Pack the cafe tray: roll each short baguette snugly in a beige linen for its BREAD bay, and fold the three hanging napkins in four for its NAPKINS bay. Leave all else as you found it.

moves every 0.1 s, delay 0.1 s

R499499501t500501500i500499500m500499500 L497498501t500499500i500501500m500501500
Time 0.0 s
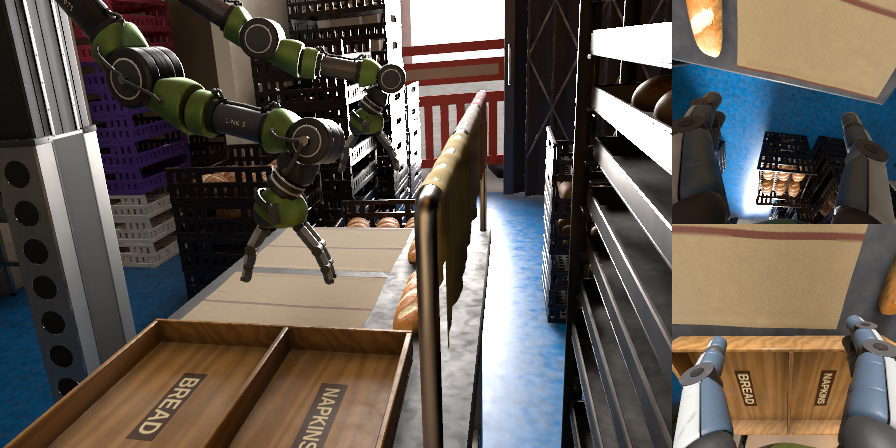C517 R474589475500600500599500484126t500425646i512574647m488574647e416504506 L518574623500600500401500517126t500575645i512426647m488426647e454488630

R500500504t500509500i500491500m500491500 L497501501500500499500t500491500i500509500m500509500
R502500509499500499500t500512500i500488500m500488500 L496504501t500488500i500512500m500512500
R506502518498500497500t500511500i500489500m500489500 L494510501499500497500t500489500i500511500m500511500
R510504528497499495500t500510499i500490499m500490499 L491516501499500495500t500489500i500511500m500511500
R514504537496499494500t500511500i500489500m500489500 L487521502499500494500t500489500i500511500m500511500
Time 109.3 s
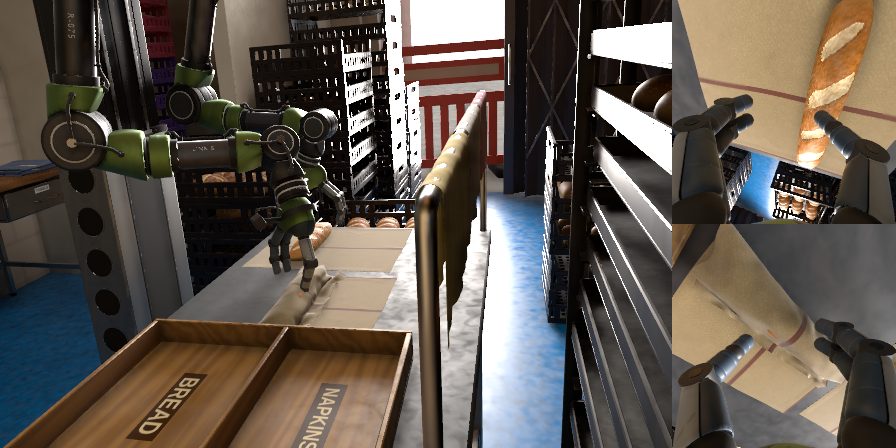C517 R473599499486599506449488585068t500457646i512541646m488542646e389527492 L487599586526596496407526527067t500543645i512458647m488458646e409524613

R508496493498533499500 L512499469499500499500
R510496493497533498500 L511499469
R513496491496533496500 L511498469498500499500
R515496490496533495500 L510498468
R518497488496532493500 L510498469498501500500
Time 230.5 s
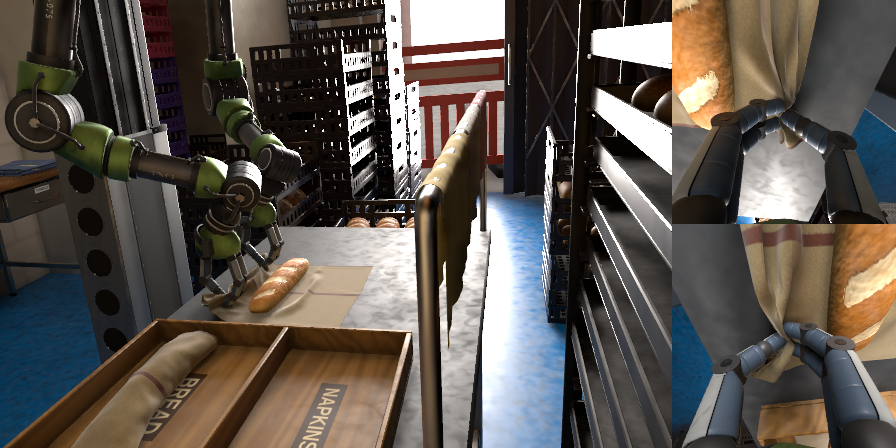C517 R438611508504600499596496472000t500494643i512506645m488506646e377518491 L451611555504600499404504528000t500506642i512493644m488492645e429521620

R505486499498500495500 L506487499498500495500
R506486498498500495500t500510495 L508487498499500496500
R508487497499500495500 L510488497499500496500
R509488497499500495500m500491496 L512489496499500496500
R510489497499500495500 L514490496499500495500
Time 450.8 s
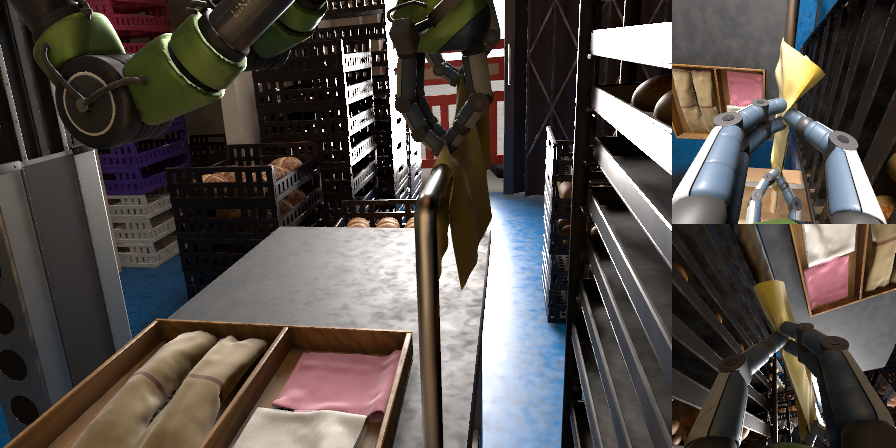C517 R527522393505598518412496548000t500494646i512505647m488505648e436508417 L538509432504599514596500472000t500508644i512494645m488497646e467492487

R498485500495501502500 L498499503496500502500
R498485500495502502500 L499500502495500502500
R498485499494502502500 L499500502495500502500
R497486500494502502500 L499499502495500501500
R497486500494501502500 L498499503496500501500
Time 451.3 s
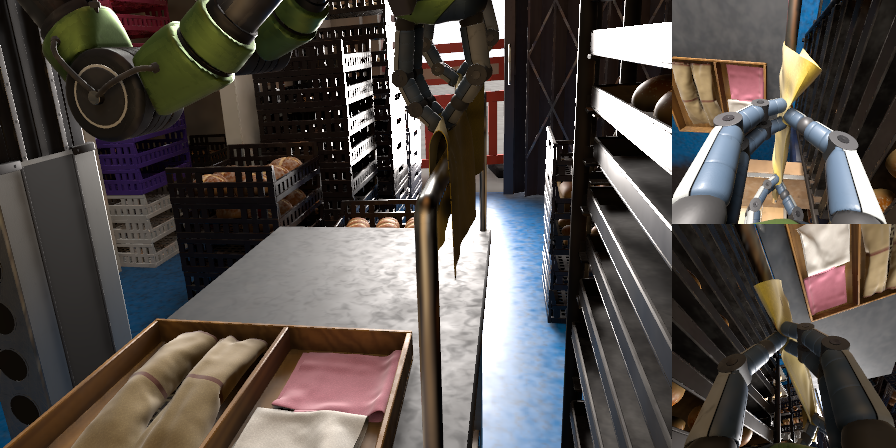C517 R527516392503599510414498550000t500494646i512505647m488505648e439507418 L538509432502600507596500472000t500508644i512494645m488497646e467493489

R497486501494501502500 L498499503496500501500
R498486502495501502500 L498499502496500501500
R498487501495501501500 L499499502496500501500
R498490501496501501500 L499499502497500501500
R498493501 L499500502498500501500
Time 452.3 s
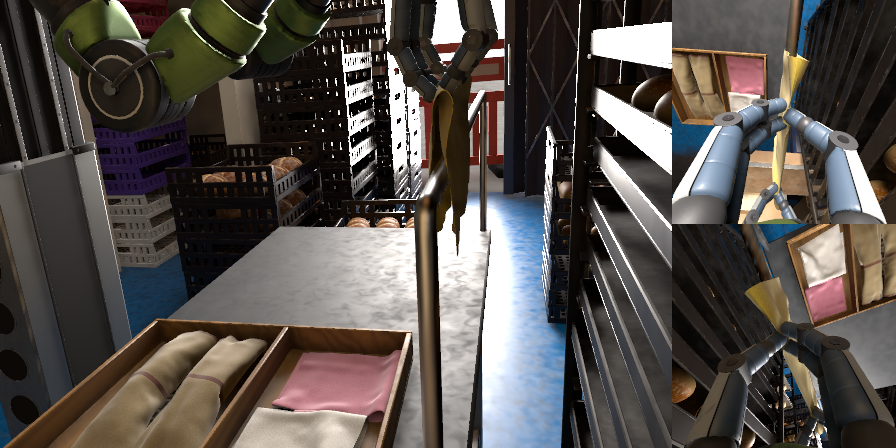C517 R526509392500600500415500552000t500494646i512505647m488505648e443505419 L538509433500600500596500472000t500508644i512494645m488497646e467495492

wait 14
R497497502499500500500 L497497502
R495495503 L495495503499500499500
R491492505499501499500 L491492504
R488489506499501498500 L488490506499500498500
R484487508499501497500 L484488508499500497500
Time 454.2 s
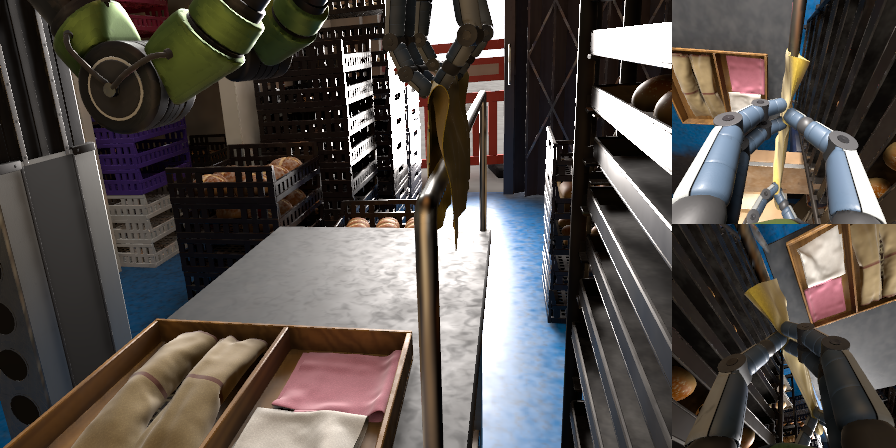C517 R524508393501600500415501552000t500494646i512505647m488505648e442505420 L536508433501600499596499472000t500508644i512494645m488497646e466496492

R481485510499501497500 L481487510499500497500
R478486513499501497500 L477488513499500497500
R474488516499500497500 L474488515499500497500
R471490520499500496500 L470491520499499496500
R469492524499499496500 L468492524499499496500
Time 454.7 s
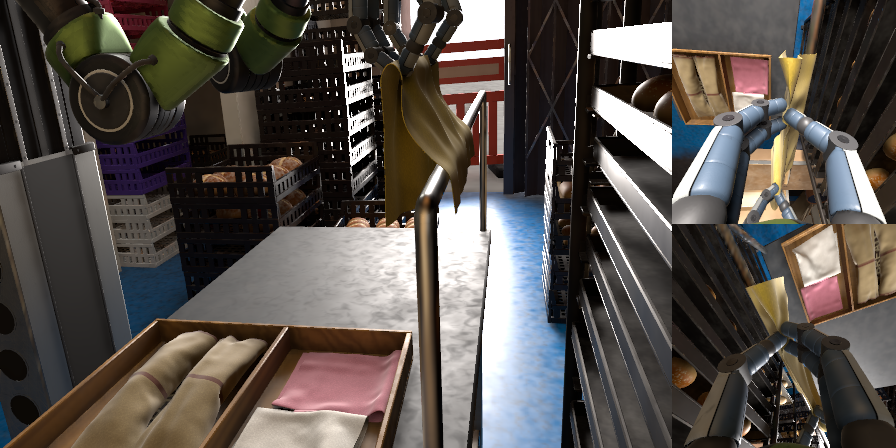C517 R516503397506600498415506553000t500494646i512505647m488505648e438508422 L528503437506600498596494472000t500508644i512494645m488497646e462500494

R471495527499498497500 L468495528500498497500
R475498529499497498500t500510495i500492497m500491496 L471497530500498498500
R481503531499496499500t500508496i500493497m500492496 L476502533500497499500
R485507534500495500500 L481508536500496499500
R489511537500494500500m500492497 L485512539500495500500
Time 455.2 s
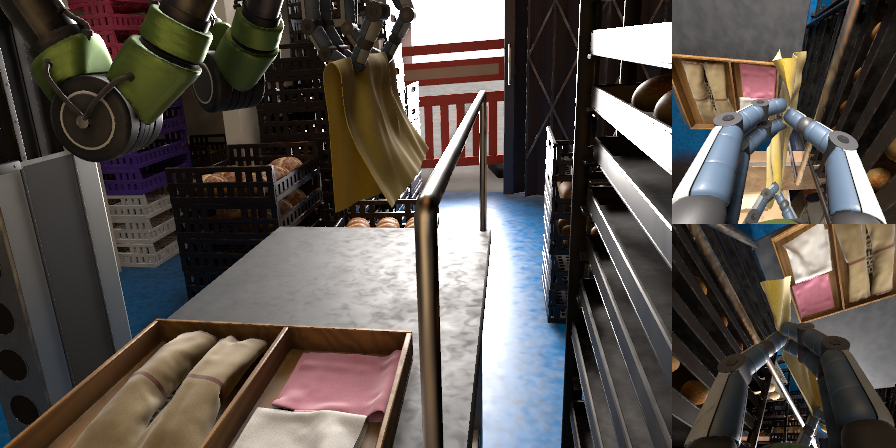C517 R505502408510599497414511550000t500494646i512505647m488505648e429513427 L515502449510599497596489475000t500508644i512494645m488497646e453508501

R492514539500494500500 L488515540500495500500
R496516539500494500500 L490516540500495501500
R500517538500494500500 L492517540501495501500
R503517537500494501500 L495517539501495501500
R506516535500493501500 L498517537501495501500
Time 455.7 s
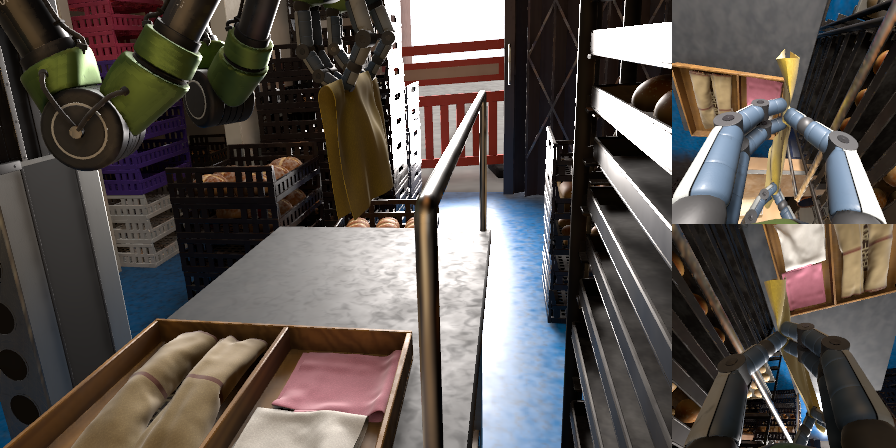C517 R503508424510599498410510542000t500494646i512505647m488505648e422517433 L511508466510599498598490482000t500508644i512494645m488497646e446515512

R507516535500493501500 L499516537500495501500
R508517535500493501500 L500516537500495501500
R509517536501493501500 L500517538501495501500
R509517537501493501500 L501518538501495501500
R509518537500492501500 L501518537501495501500
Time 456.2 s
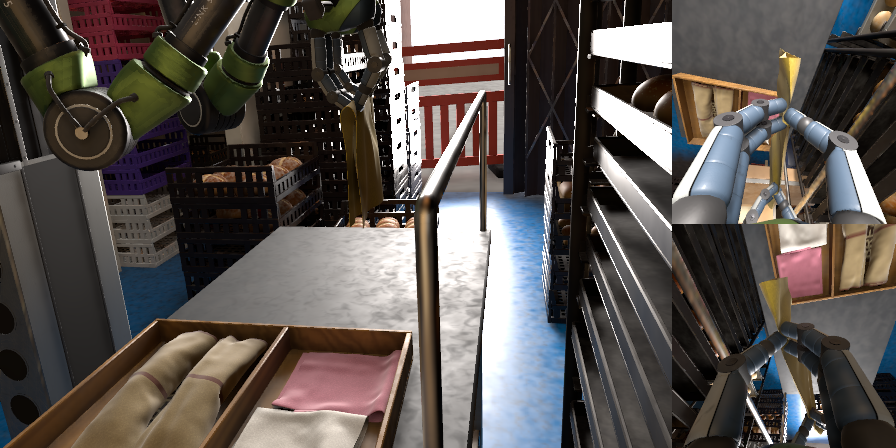C517 R506516439508600498406509533000t500494646i512505647m488505648e419518437 L511516481508600499599491490000t500508644i512494645m488497646e439519523

R508519536500492501500 L502519537500495501500
R509520536500493501500 L503520536500495501500
R509520535501493501500 L503520536500495501500
R509520535500493501500 L504520535501495500500
R508521533500492500500 L504521534501495500500
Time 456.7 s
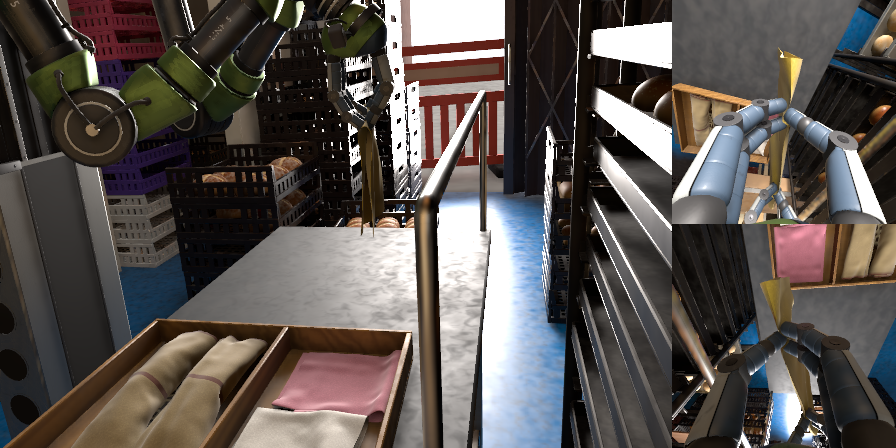C517 R510524455506600499403507522000t500494646i512505647m488505648e419517441 L512524497507600499600493497000t500508644i512494645m488497646e432522532

R508522532500492500500 L504523532501495501500
R508523531501493501500 L504523531500496501500
R508524529501493501500 L504524529500496501500
R508525527501494501500 L504525527500496501500
R507526526500494501500 L504526526500496501500
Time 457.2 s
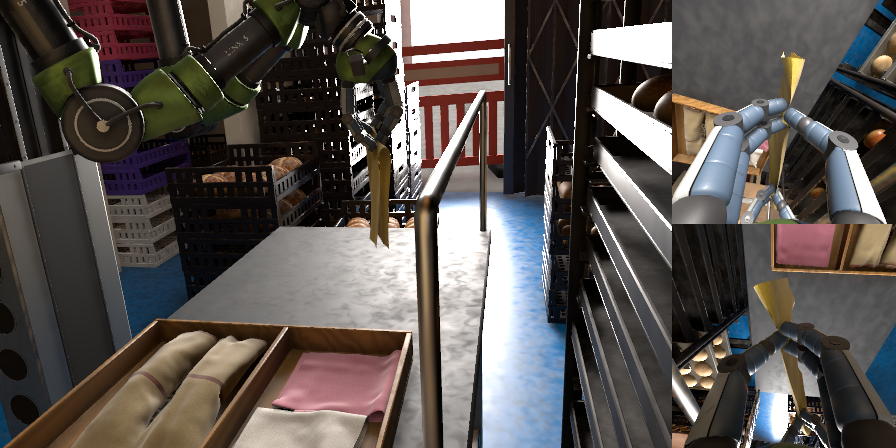C517 R514534468505600500401505511000t500494646i512505647m488505648e420517444 L514534511505600500600495504000t500508644i512494645m488497646e425523538

R507527525500495501500 L504527525500496501500
R508528524500495501500 L504528524500497501500
R508529524500496501500 L504530523500497501500
R509531522500496501500t500510496i500492497m500491496 L504531522501497501500
R508533522500496501500t500511495i500491497m500490496 L504532522501496501500
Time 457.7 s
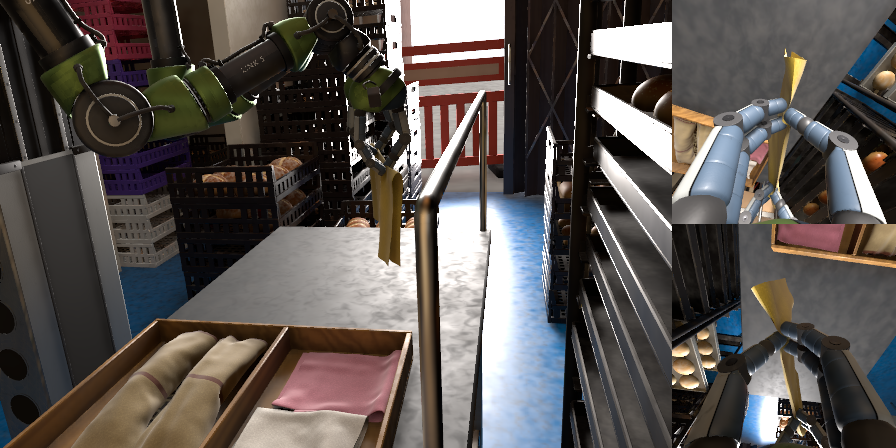C517 R518547479503600499400503504000t500494646i512505647m488505648e422516447 L516547521503600500600497509000t500508644i512494645m488497646e419523540

R509534521501495501500t500513494i500490496m500489495 L504533521500496501500
R509535520501495501500t500514493m500488494 L504535520500497501500
R508535519501495501500t500515493i500489495m500487494 L504536519500497501500
R508533517500496501500t500516492 L504534517500497501500
R505524511i500488495 L502524511
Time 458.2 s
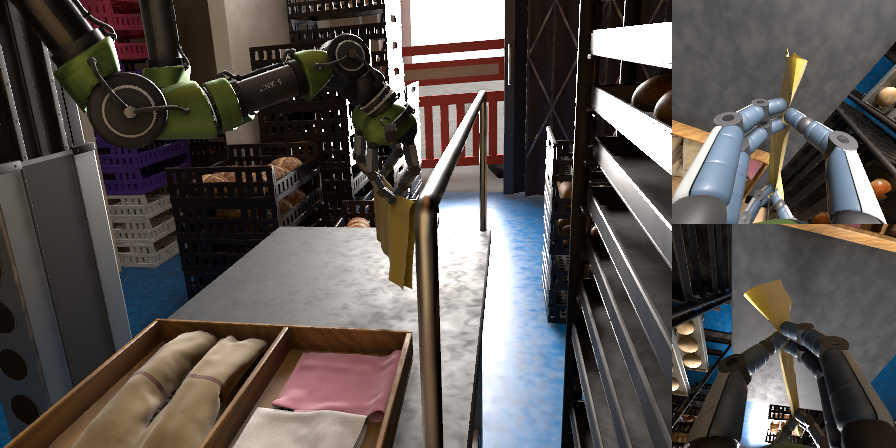C517 R522562488500600500400500497000t500494646i512504647m488505648e425514451 L518562530500600500599500514000t500508644i512494645m488497646e416523540

R502512505
hold
Rt500512494i500491496m500490495
Rt500509496i500494497m500492496
hold
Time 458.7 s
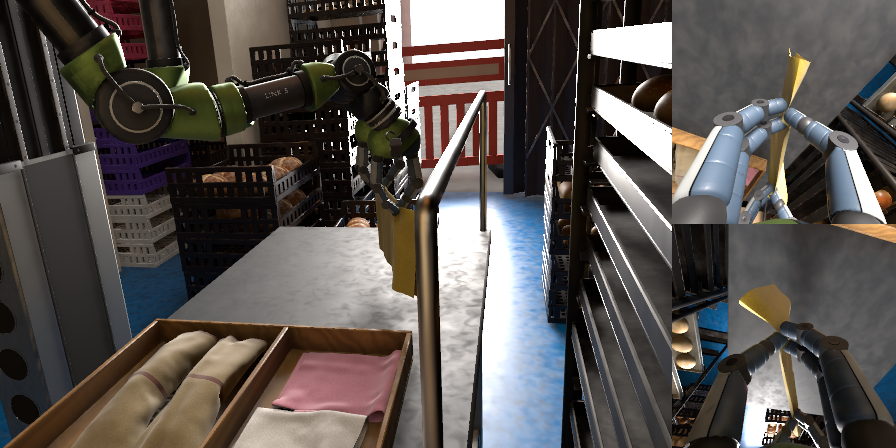C517 R523566491500600500400500496000t500494646i512504647m488505648e427512452 L519566533500600500599500515000t500508644i512494645m488497646e416523540

hold
hold
R499499498m500492497 L499499498
hold
hold
hold
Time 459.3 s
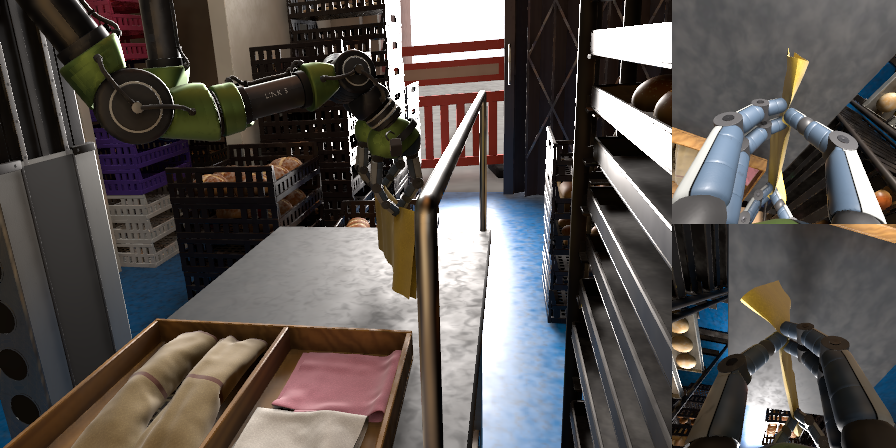C517 R523566490500600500400500496000t500494646i512505647m488505648e427513452 L519567532500600500599500515000t500508644i512494645m488497646e416523540

R499500499
hold
hold
R499499499
hold
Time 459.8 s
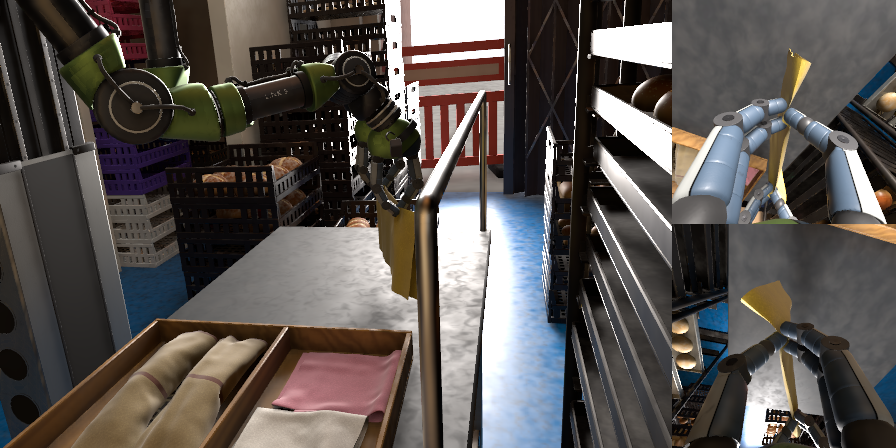C517 R523567490500600500400500496000t500494646i512505647m488505648e427513452 L519566532500600500599500515000t500508644i512494645m488497646e416523540

hold
R496508499500500499500 L497508499500500499500
R495517499500500498500 L495518499500500498500
R492525499501499497500 L492525499500500497500
R491525499501499496500 L491525499501500497500
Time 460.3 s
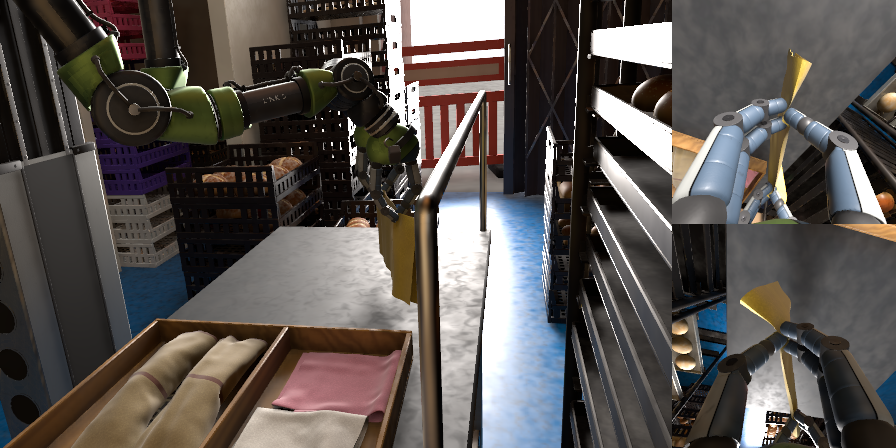C517 R522570490501600499400501496000t500494646i512505647m488505648e426513452 L518570532501600500599499515000t500508644i512494645m488497646e415523540

R489525499501500496500 L490525499501500496500
R489524499500500496500 L489524498501500496500
R487523498500500496500 L486523498500500496500
R485522498500500496500 L485521498500500495500
R483521498501500496500 L483521498500500495500
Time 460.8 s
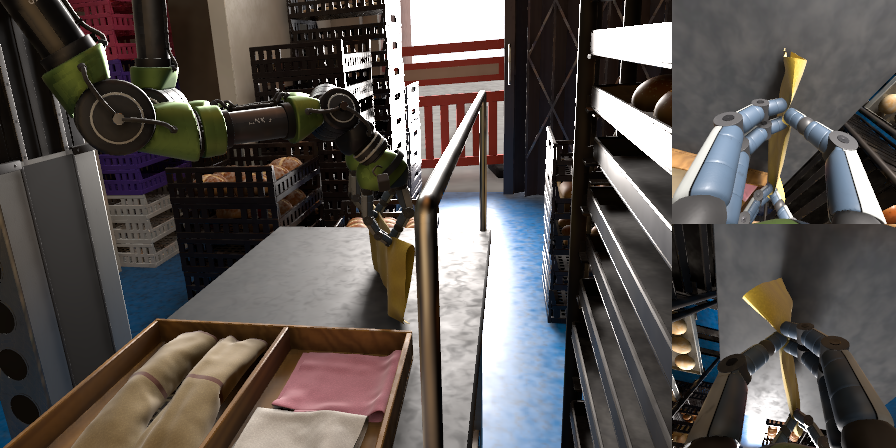C517 R518581490506600500400506495000t500494646i512505647m488505648e421516450 L514581532506600501599494515000t500508644i512494645m488497646e409522541

R481520498501500495500 L481520498500500495500
R479520498501500495500 L479520498500500495500
R478520498500500495500 L478519498500500495500
R478519498500500495500 L478519498501500495500
R479518498500500496500 L479518498501500496500
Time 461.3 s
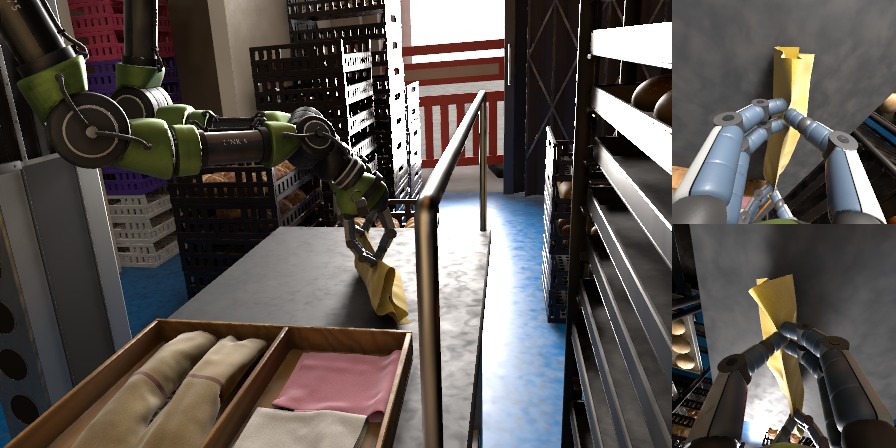C517 R511590489513599501401513495000t500494646i512505647m488505648e413519447 L506590531513599501598487515000t500508644i512494645m488497646e399520543

R479518498501500496500 L478518498500500496500
R478518498501500496500 L479518498500500496500
R478517498501500496500 L478518498500500496500
R477517497500500496500 L478517498500500496500
R477516498500500496500 L477516498500500497500
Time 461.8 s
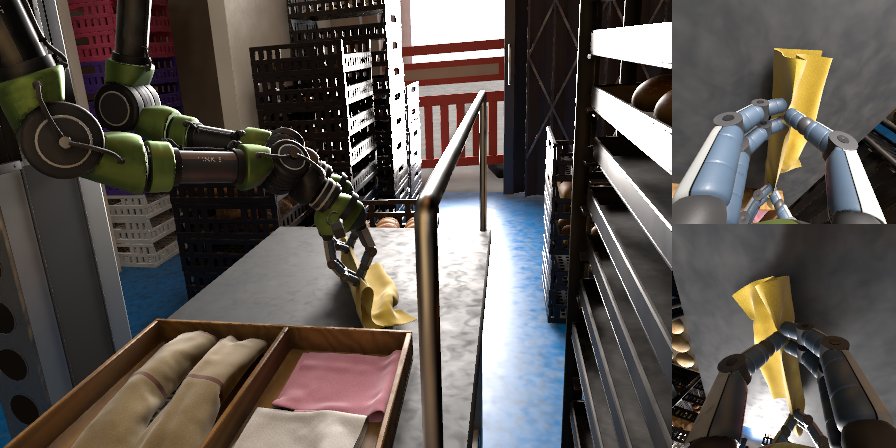C517 R502597488519598502402519496000t500494646i512505647m488505648e404521443 L498598530519598502597481515000t500508644i512494645m488497646e392518547

R477516498500500496500 L477515498500500497500
R476515498500500497500 L476515498500500497500
R476515498500500497500 L476515498500500496500
R476515498501500497500 L476514498
R476514498 L476514498500500497500
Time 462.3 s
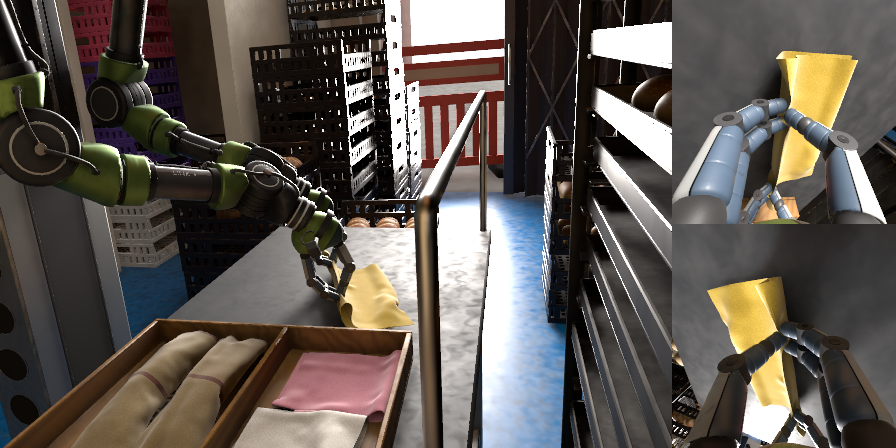C517 R492604487524597502403524496000t500494646i512505647m488505648e397522439 L488604529524597502596476515000t500508644i512494645m488497646e386516551

R475513498500500498500 L475513498
R475512498500500498500 L475513498501500498500
R476511497500500498500 L475511498501500498500
R477509497 L477509498
R479507498 L479507498
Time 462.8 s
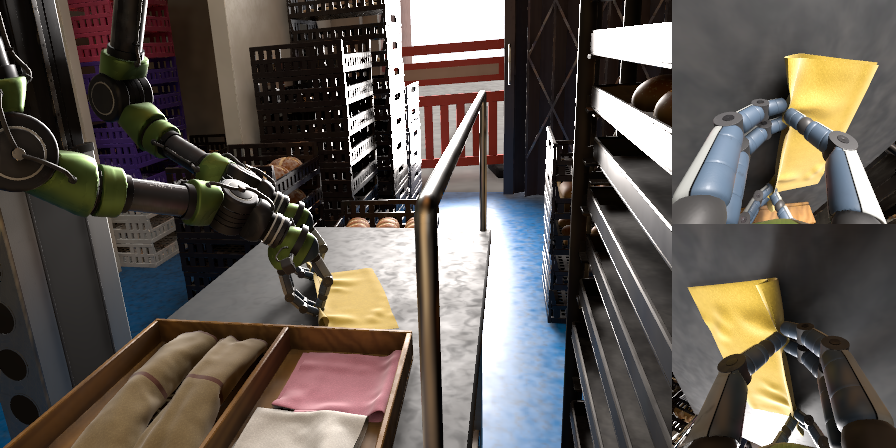C517 R483609486527596502404527496000t500494646i512505647m488505648e391523435 L479609528526596503595473515000t500508644i512494645m488497646e384513559

R481506498 L481506498
R484505498 L484504498
R487503499 L487503498
R490502499 L490502499
R492501499 L492502499
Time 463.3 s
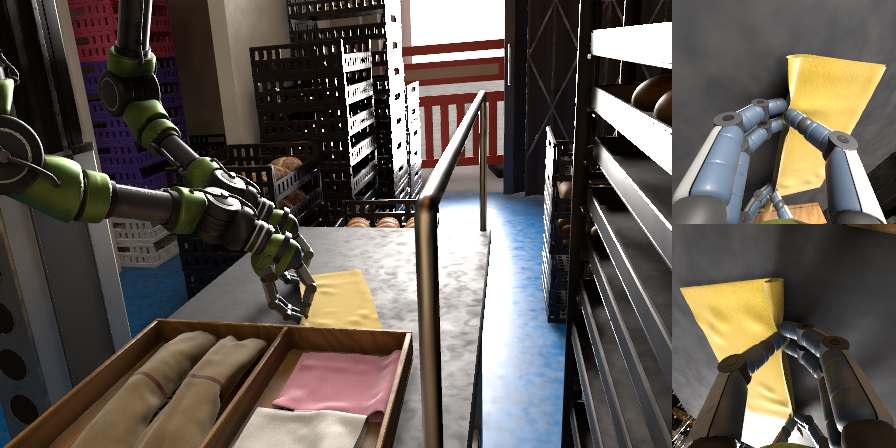C517 R475612485527596502404527496000t500494646i512505647m488505648e387523432 L471612527527596503595473515000t500508644i512494645m488497646e386512568

R495501499 L495501500
hold
hold
hold
R498500500500500501500t500508496 L497500499500500501500
R495500500500500502500t500503498i500499499m500497498 L495500499500500502500t500496498i500501499m500502498
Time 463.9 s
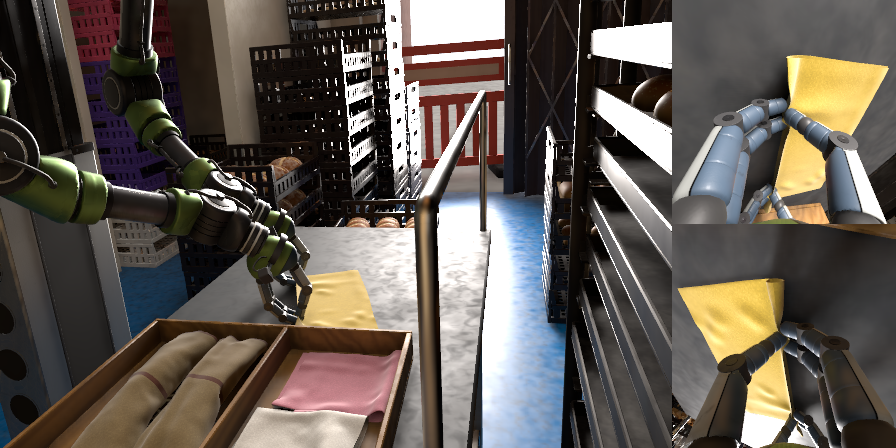C517 R474612485527596502404527496000t500494646i512505647m488505648e386523431 L470612527527596503595473515000t500508644i512494645m488497646e387512570

R493500499500500503500t500493499i500507499m500507498 L493500499500500503500t500505501i500493501m500492500
R493500498500500504500t500487500i500513500m500513499 L493500500499500504500t500511502i500487502m500485501
R493500498500500504500t500486500i500514500m500514499 L493500500499500504500t500513502i500487502m500484501
R493500498500500505500i500509500m500510500 L493500501499500505500t500508501i500492501m500489501
R493501497499500505500t500496500m500504500 L493500501500500505500m500495500
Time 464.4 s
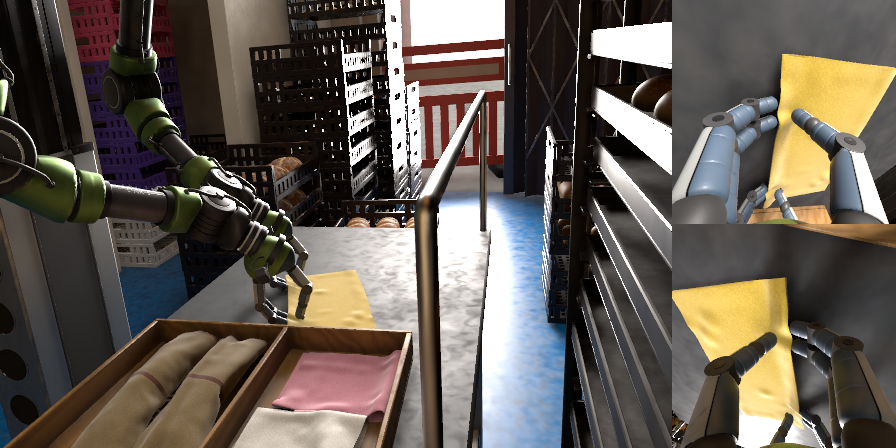C517 R471613485522597502403522496018t500482646i512517647m488517646e386523430 L467613527522597502596478515018t500519645i512483647m488483646e387511570

R493501497499500505500 L492501502500500505500m500499500
R492501496499500505500 L492501502500500505500
R491501496500500505500 L492501503499500505500
R491501495500500505500 L492500503499500505500
R492500495500500505500 L491500503499500505500
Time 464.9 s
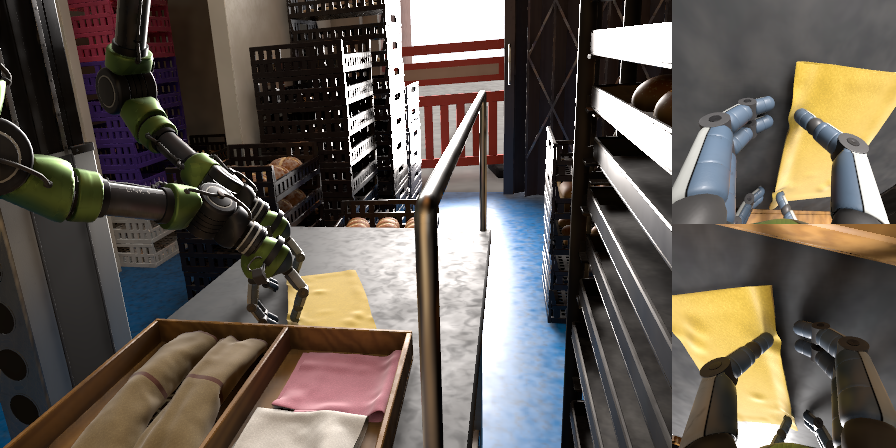C517 R468613483515599501401515496022t500480646i512519646m488519646e385523430 L464613528515599501598485515022t500520645i512481647m488481646e384510569

R492499495500500505500 L490499503500500505500
R492498496500500505500 L490499503500500505500
R492498496500500505500 L492498503500500504500
R494497497499500504500 L494497502500500504500
R495496497499500503500 L495495502500500503500
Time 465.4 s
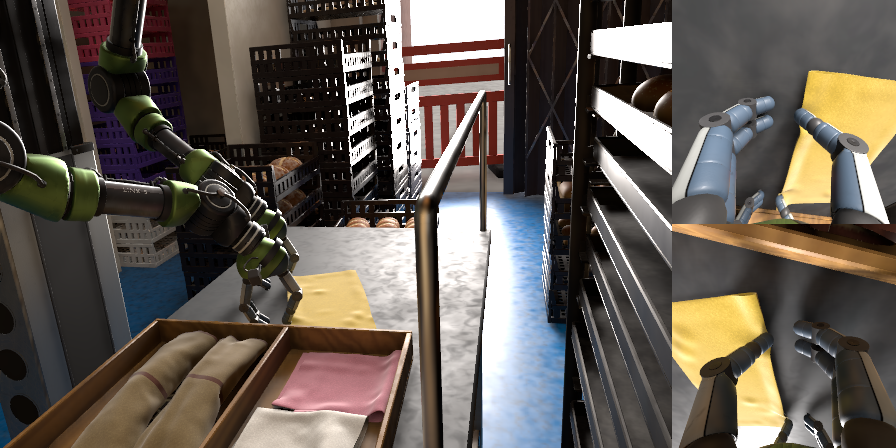C517 R464613481508600501400508496022t500480646i512519646m488519646e383523429 L460613530508600501599492515022t500520645i512481647m488481646e381509568

R496494498500500503500 L496493501500500503500
R497490498500500503500 L496490501500500503500
R498487498 L498488501
R499490499 L498490501
hold
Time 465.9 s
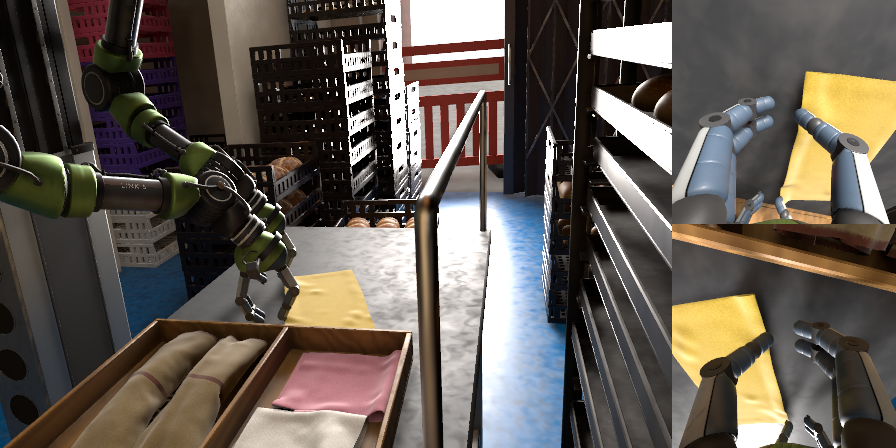C517 R463609481504600500400504496022t500480646i512519646m488519646e382522428 L458609530504600500599496515022t500520645i512481647m488481646e378508567

hold
R500499500
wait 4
L500500500
hold
hold
L500500499
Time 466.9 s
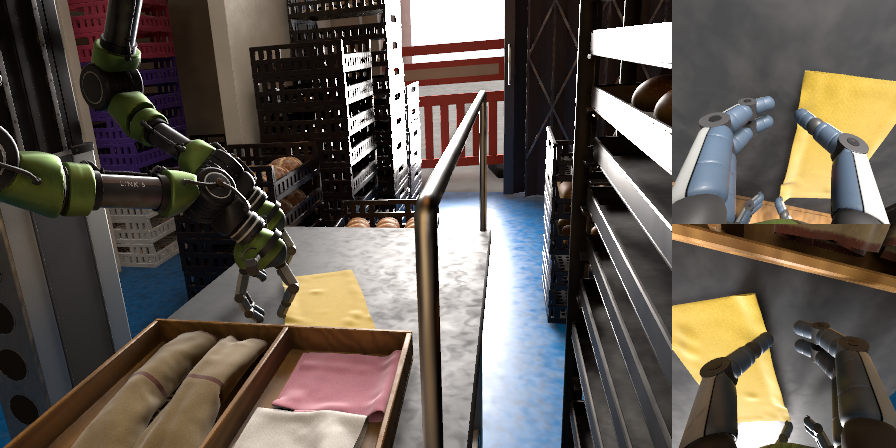C517 R463608481504600500400504496022t500480646i512519646m488519646e382522428 L458609530504600500599496515022t500520645i512481647m488481646e377508567

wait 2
L500500500
R500498499t500492500i500509500m500508500 L500499500500499500500t500509500i500491500m500491500
R500494499500500501500t500488500i500512500m500512500 L501497499500498501500t500517500i500483500m500483500
R501487497500501501500 L503494498500495501500t500524500i500476500m500476500
R501480495500502502500 L505491496499493501500t500527500i500473500m500473500
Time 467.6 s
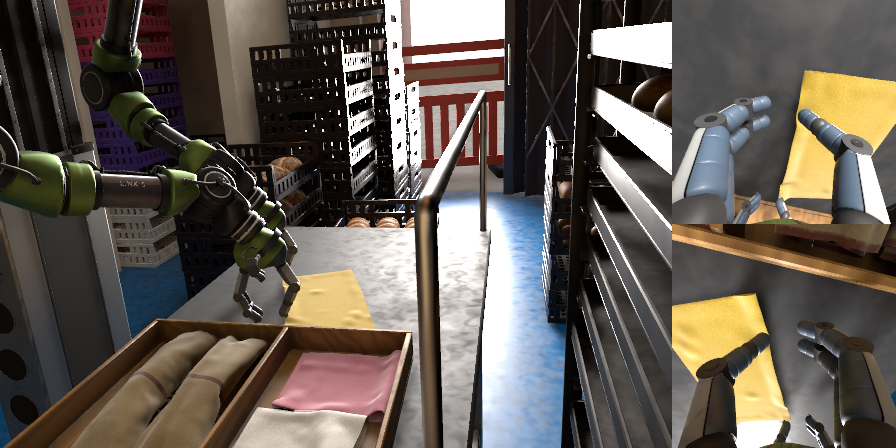C517 R463608480503600500400503495034t500474646i512525647m488525646e382522428 L458608530504600500599496516036t500528645i512474647m488474647e378508567

R501477492500503502500 L507489495500490501500t500522500i500477500m500477500
R502476491500503503500 L509486494500487501500m500486500
R502478488 L511484493500484501500
R502480486 L512484492500483501500
R502482482499501500500 L512487491500482502500
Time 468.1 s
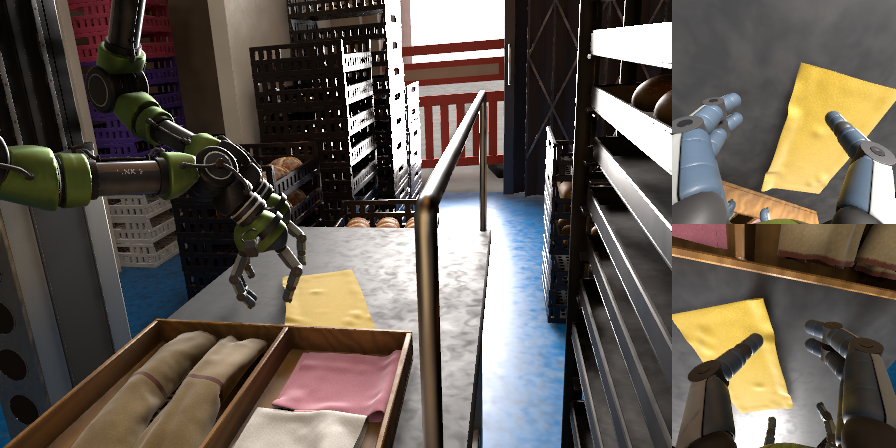C517 R464599477500600500400500499046t500468646i512531646m488531646e380522426 L462604528502600500595498531094t500556646i512445647m488445647e381510567

R502483480500502500500 L512490490500481502500
R502485477 L512493490500481501500
R502486474 L512496490500481501500
R502488473499501500500 L512499490500481501500
R502490473499501500500 L512500490500481500500
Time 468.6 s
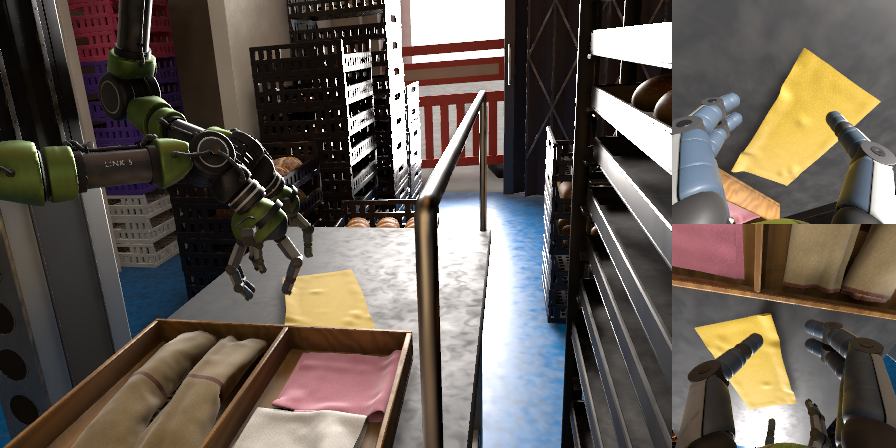C517 R465592469500600501400500501046t500468646i512531646m488531646e375521425 L467599525500600500583500556095t500557646i512444647m488445647e388514564

R501493476 L512500490500481500500
R501495480500501500500 L511501489500482500500
R500498487 L512501488500481500500
R500499493 L511501489500481500500
L512501489500481501500
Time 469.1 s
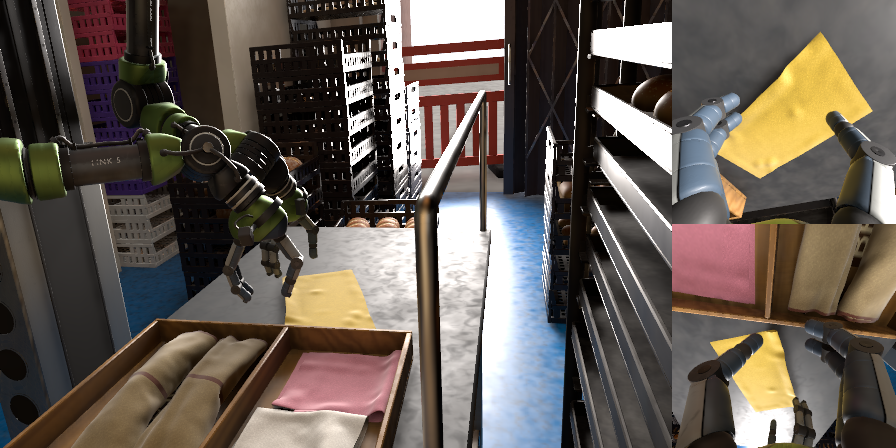C517 R466589459500600500400500502046t500468646i512531646m488531646e370521425 L472600520500600499564500577095t500557646i512444647m488445647e397518558

L511501489500481501500
L512501488500481500500
L511502489500481500500
L511502489500482500500
L510502489500482500500
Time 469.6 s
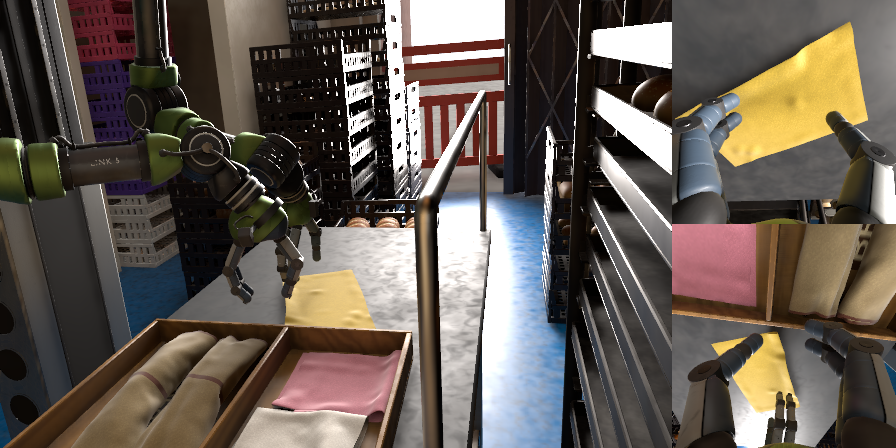C517 R466589458500600500400500502046t500468646i512531646m488531646e370521426 L478601515500600499540501592095t500557646i512444647m488445647e405521551

L510503489499481500500
L510503490499481500500
L509505490500481501500
L509509490500481501500
L509515490500481500500
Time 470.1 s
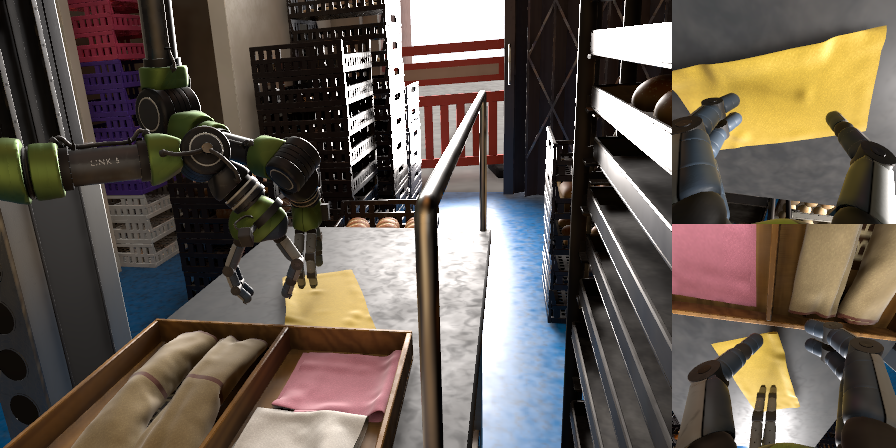C517 R466589458500600500400500502046t500468646i512531646m488531646e370521426 L482602511500600499513501599095t500557646i512444647m488445647e414522544

L509521491500481500500
L507522493500485500500
L504520496500491500500
L501515498
L499511499
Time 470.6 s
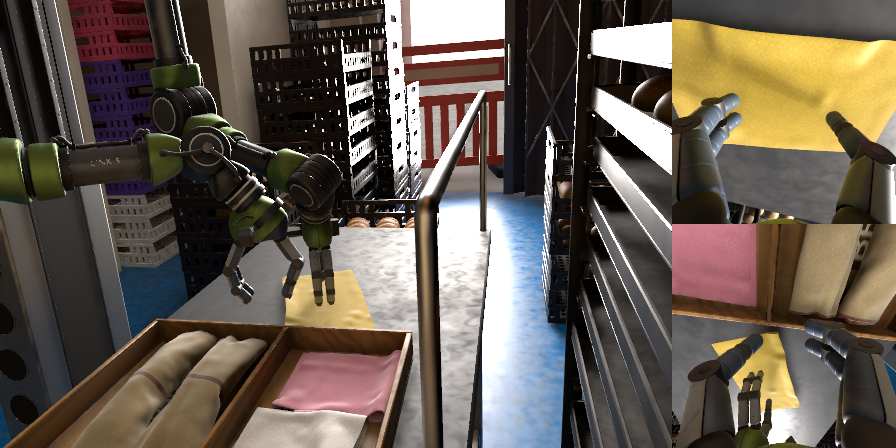C517 R466589458500600500400500502046t500468646i512531646m488531646e370521426 L486609507500600499490501599095t500557646i512444647m488445647e423523538

L498508500
L499506500
L500504500
hold
L499501501
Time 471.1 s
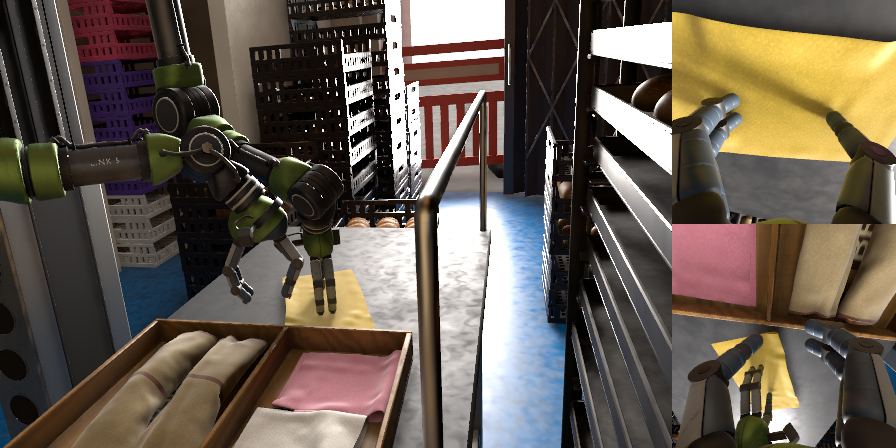C517 R466589458500600500400500502046t500468646i512531646m488531646e370521426 L486614507500600499488501599095t500557646i512444647m488445647e424523536

hold
hold
Li500500499
Lm500499499
R499500501
hold
hold
Li500500501m500500501
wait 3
L499501500500501500500
L499502500500503500500
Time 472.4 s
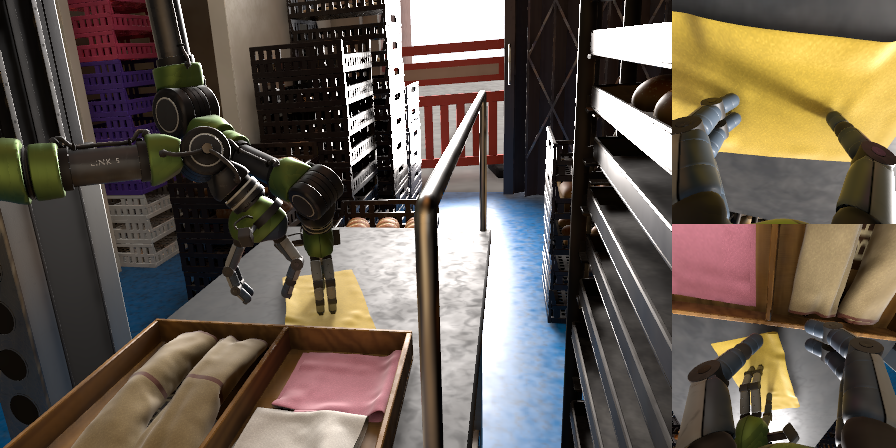C517 R466589459500600500400500502046t500468646i512531646m488531646e370521426 L486614507500600499488501599096t500557645i512444647m488444647e424523536

L499502500499506500500
L499502501499509500500m500501500
L499502501500512500500
L499502501500514500500i500500499
L499502501500517500500m500500499
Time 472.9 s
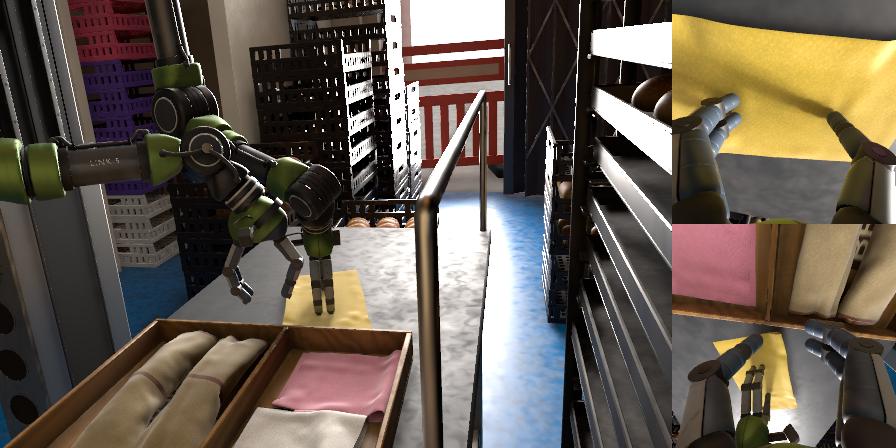C517 R466589459500600500400500502046t500468646i512531646m488531646e370521426 L486614507500600499497501600096t500558645i512444647m488444647e423523537

L498502501500519500500
L499502501499520500500
L499501501499521500500
L499501501499521500500i500500501
L499501501499521500500m500500501
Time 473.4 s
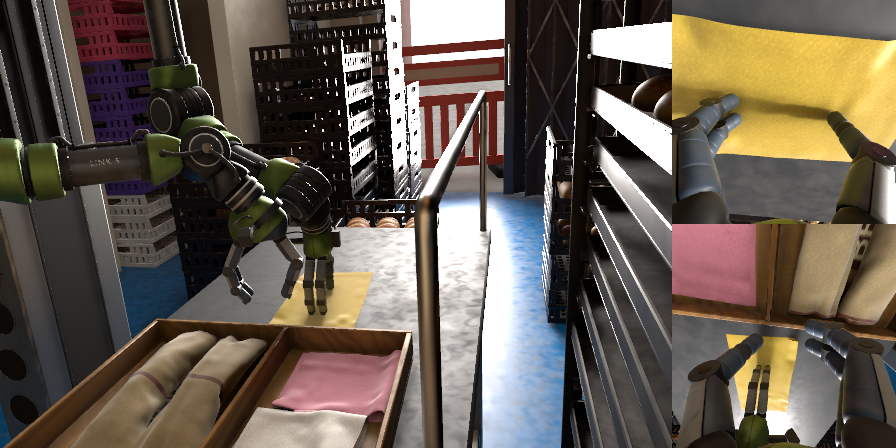C517 R466589459500600500400500502046t500468646i512531646m488531646e370521426 L486614507500600499520501598097t500558645i512444646m488444646e420523539

L499501500499521500500t500498501
L499502500499521500500
L499502500500521500500
L499502501500521500500
R500500501 L499502501499521500500
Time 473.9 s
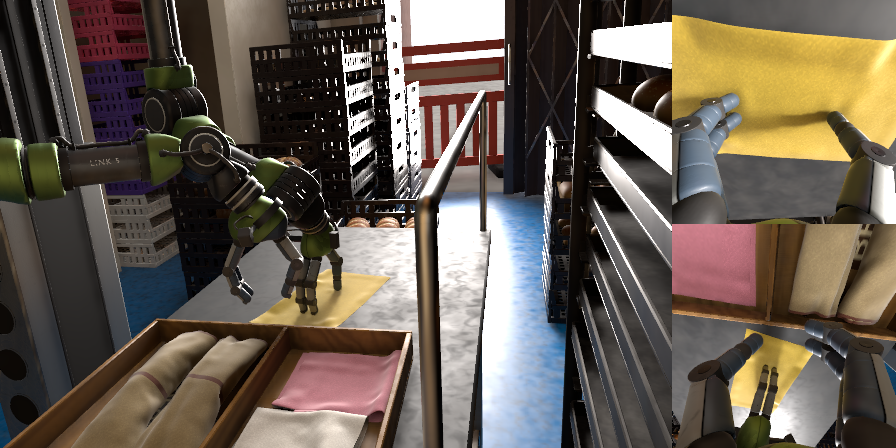C517 R466589459500600500400500502046t500468646i512531646m488531646e370521426 L486614507500600499551501586096t500558646i512444647m488444647e417523542

L498502501499521500500
L499502501499521500500i500501500
L499502501500521500500
L499502501500520500500t500498500
L499502500500520501500
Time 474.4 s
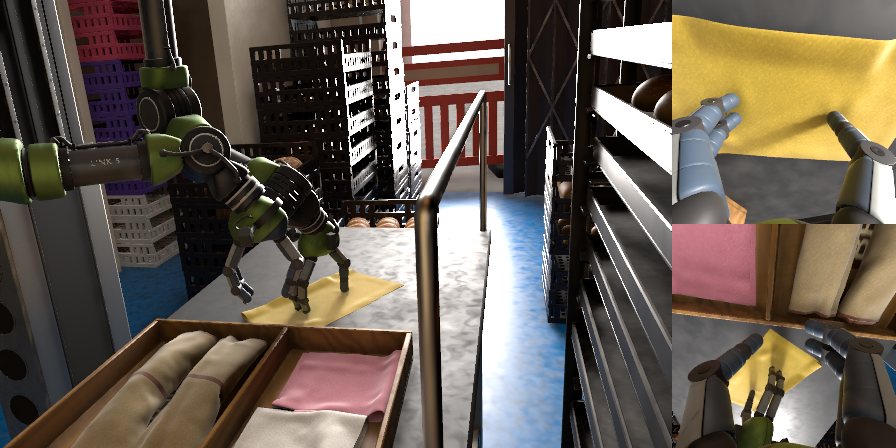C517 R466589459500600500400500502046t500468646i512531646m488531646e370521426 L486614507499600499572501569096t500557646i512444647m488444647e413522545

L499502501499521501500
L498502501499521500500
L498502501499521500500t500499500
L499502501500521500500m500499500
L499502501500520500500
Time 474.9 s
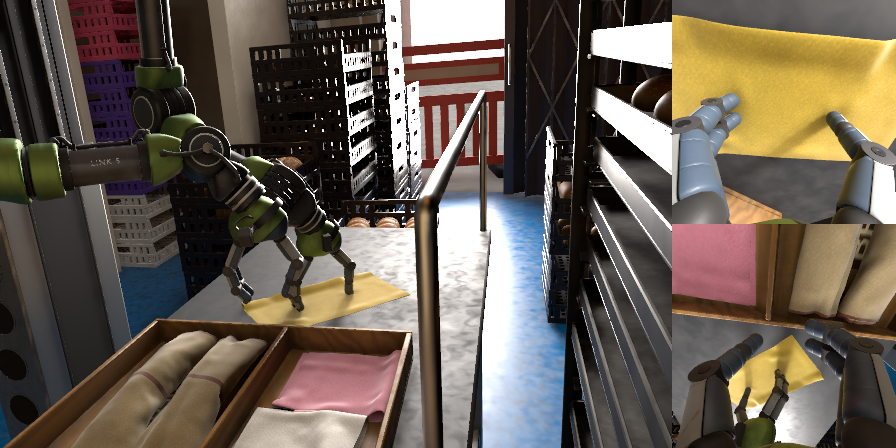C517 R466589459500600500400500502046t500468646i512531646m488531646e370521426 L486614507499600499590501543095t500557645i512444647m488444647e409522548

L499502501500519500500
L499502501500517500500m500500499
L499502501500515500500t500500501
L499502501500512500500
L499502501500510500500
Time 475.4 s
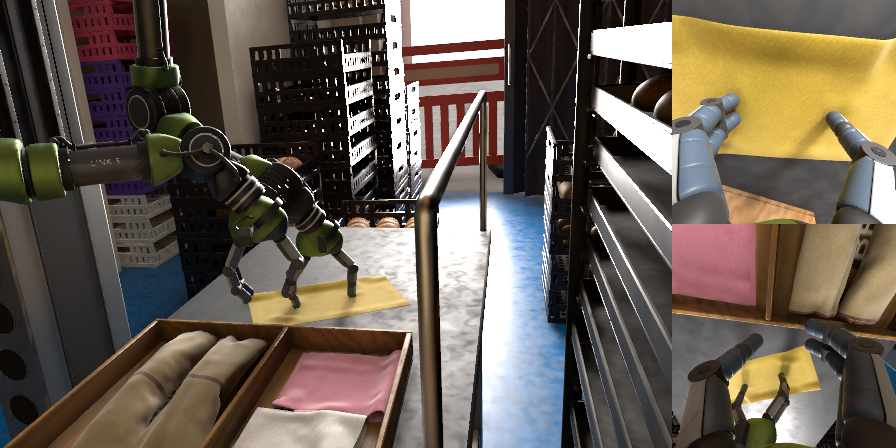C517 R466589459500600500400500502046t500468646i512531646m488531646e370521426 L486614507499600500598501518096t500557645i512444647m488444646e406521549

L499502500500508501500m500500501
L499502501500506501500t500499500
hold
hold
Lt500499500
